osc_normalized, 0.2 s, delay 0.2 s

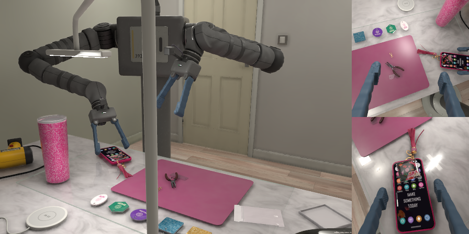R 452 -49 38, 43 44 -79, 71 -70 0, 100. L 556 195 230, 34 -35 -87, -72 -70 -1, 124. Camera 1478 416 446, -95 -20 -25, -21 98 0

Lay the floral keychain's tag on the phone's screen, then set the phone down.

[-0.091, -0.096, 0.164, 0.000, 0.000, 0.000, -0.96, 0.000, 0.000, 0.000, 0.000, 0.000, 0.000, -1.00]
